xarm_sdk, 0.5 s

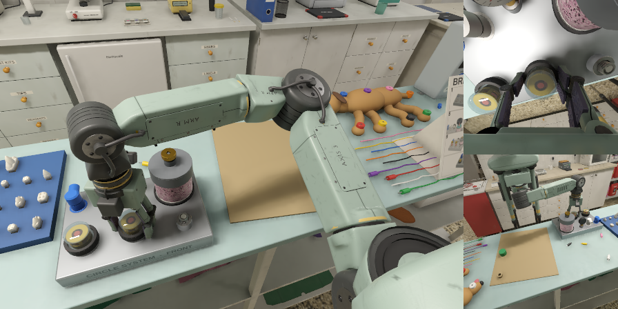R 514 350 72, -1 0 -100, -30 -95 0, 59. Base. Camera 192 255 558, 68 -24 -69, -28 -96 5
arm.set_servo_cartesian([514.5, 350.4, 72.1, 179.9, 0.7, -17.5])
arm.set_gripper_position(418)
base.move(0.0, 0.0, 0.0)

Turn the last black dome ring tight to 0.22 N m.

arm.set_servo_cartesian([514.3, 350.4, 72.1, 179.8, 0.6, -16.4])
arm.set_gripper_position(510)
base.move(-0.1, 0.0, 0.0)
